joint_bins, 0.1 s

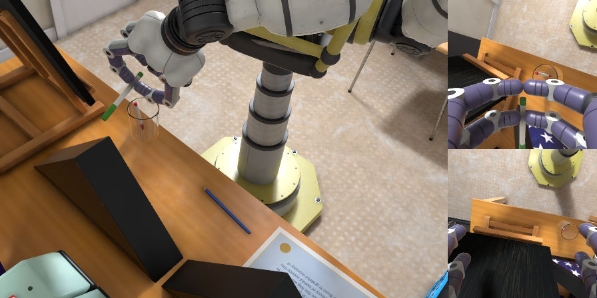R joints -9 129 52 112 -40 102 144, 427 -399 367, 0 0 -100, 7 100 0, 202, tips 29 -117 235, 29 116 235, -29 116 235, -29 -116 235. L joints 141 9 -124 93 -5 53 134, 554 -166 233, -21 -56 -80, -7 83 -56, 0, tips 29 13 210, 29 -11 210, -29 -14 211, -29 16 211. Torso joints 389. Camera 1268 333 977, -62 -24 -75, -44 90 8

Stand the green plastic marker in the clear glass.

128 128 128 128 128 128 128 255 128 128 128 128 128 128 128 128 128 128 128 128 124 132 128 132 142 121 142 0 128 127 128 128 129 127 128 129 128 128 127 128 128
